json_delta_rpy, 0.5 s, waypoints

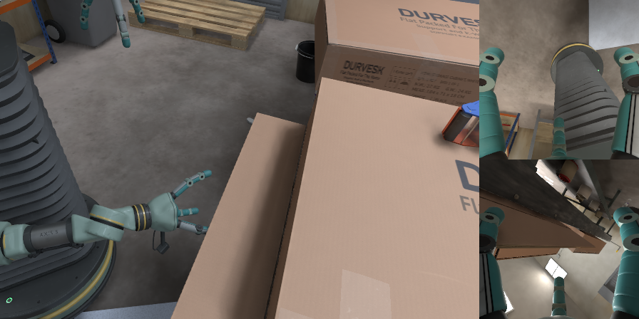R 518 -444 736, 97 -2 -25, 2 100 0, 142, tips 0 -82 147, 71 41 147, -71 41 147. L 450 -48 1036, 0 0 -100, 0 -100 0, 142, tips 0 82 147, 71 -41 147, -71 -41 147. Camera 312 -886 1392, 39 59 -71, 88 -48 8

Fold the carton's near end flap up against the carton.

{"right": {"position": {"x": 31.6, "y": -31.3, "z": 108.8}, "rotation": {"roll": -0.1, "pitch": 0.1, "yaw": -0.1}, "index": {"index_x": -0.1, "index_y": -0.1, "index_z": 0.1}}, "left": {"position": {"x": -0.3, "y": 0.6, "z": 0.3}, "rotation": {"roll": -0.1, "pitch": -0.1, "yaw": 0.0}}}
